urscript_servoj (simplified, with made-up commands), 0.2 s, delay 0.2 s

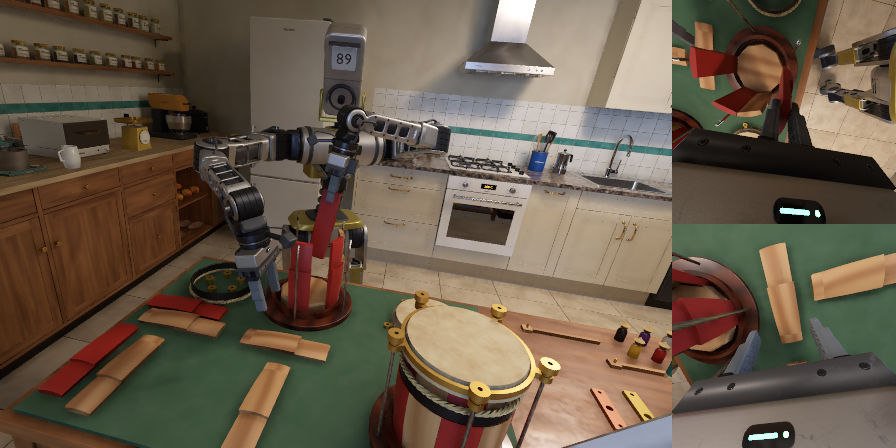R joints 90 48 -98 64 104 -73 -46, 570 -324 138, 12 21 -97, 86 -50 -1, 69. L joints 104 -3 -82 80 107 -90 -37, 371 -128 297, -5 -16 -99, -84 53 -4, 12. Torso joints 475. Base. Camera 1233 -433 572, -87 33 -36, 32 94 8
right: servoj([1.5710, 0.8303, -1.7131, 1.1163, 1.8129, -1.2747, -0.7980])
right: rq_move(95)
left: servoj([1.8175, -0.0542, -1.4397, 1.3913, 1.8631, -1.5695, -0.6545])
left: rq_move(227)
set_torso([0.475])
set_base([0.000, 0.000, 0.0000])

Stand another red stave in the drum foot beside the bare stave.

right: servoj([1.4476, 0.8042, -1.7013, 1.0670, 1.7903, -1.1716, -0.8349])
left: servoj([1.7894, -0.1628, -1.5177, 1.3065, 1.7777, -1.6313, -0.9356])
left: rq_move(253)
set_base([0.000, 0.000, 0.0001])
